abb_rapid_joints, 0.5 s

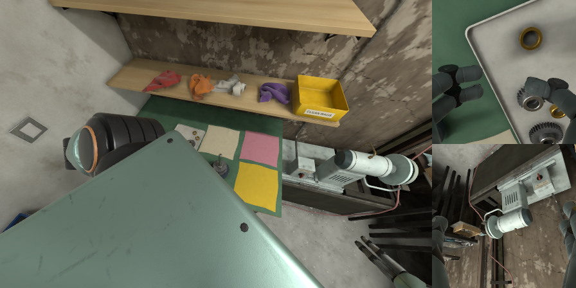R joints -27 76 141 32 -62 -32, 418 -327 1162, 57 1 -82, 0 100 1, 126, tips 0 -75 146, 12 74 147, -12 74 147. L joints -43 47 91 46 -48 -83, 166 487 849, 0 0 -100, -10 99 0, 42, tips 0 30 130, 12 -29 131, -12 -29 131. Torso joints 941. Base. Head 49 57. Camera 97 52 1689, 36 40 -84, 75 -66 0
T_ROB_R: MoveAbsJ [-26.9,75.6,140.8,31.9,-62.0,-32.0], vmax, fine, tool0;
T_ROB_R: g_MoveTo 126.1;
T_ROB_R: Set_thumb [0.0,-74.9,145.6];
T_ROB_R: Set_index [11.5,73.7,146.7];
T_ROB_R: Set_middle [-11.5,73.7,146.7];
T_ROB_L: MoveAbsJ [-42.6,46.8,91.3,46.3,-48.2,-82.9], vmax, fine, tool0;
T_ROB_L: g_MoveTo 41.9;
T_ROB_L: Set_thumb [0.0,30.2,129.6];
T_ROB_L: Set_index [11.5,-28.7,130.9];
T_ROB_L: Set_middle [-11.5,-29.0,131.0];
Set_torso [941.2];
Set_base [0.0,0.0,0.0];
Set_head [48.6,57.3];

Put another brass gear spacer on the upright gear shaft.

T_ROB_R: MoveAbsJ [-26.8,75.4,140.8,31.9,-62.1,-32.2], vmax, fine, tool0;
T_ROB_R: Set_index [11.5,73.6,146.8];
T_ROB_R: Set_middle [-11.5,73.6,146.8];
T_ROB_L: MoveAbsJ [-42.7,45.0,81.4,51.3,-41.7,-81.3], vmax, fine, tool0;
T_ROB_L: g_MoveTo 42.2;
T_ROB_L: Set_index [11.5,-29.5,130.8];
T_ROB_L: Set_middle [-11.5,-29.1,130.9];
Set_base [0.1,0.0,0.0];
Set_head [48.5,57.3];
